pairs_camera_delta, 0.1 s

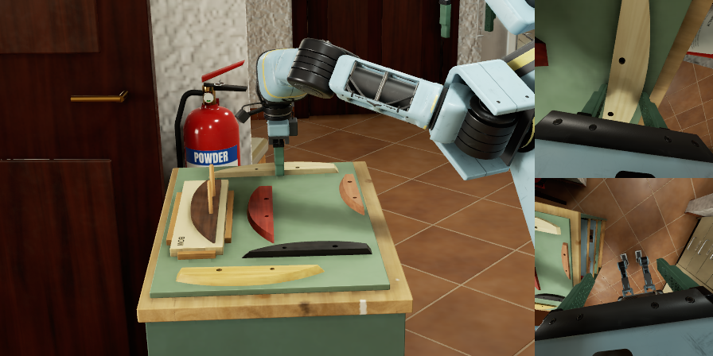R 450 -335 2002, 3 94 35, 90 -18 40, 110. L 28 -30 2098, 3 92 39, -2 -39 92, 56. Base. Camera 737, -3 -94 -35

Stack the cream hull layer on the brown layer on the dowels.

L: position x=+0 y=-7 z=-3 rotation rx=+0.0 ry=-0.2 rz=-0.1 grip=-10 | base forward=+0 left=+0 turn_left=+0.0
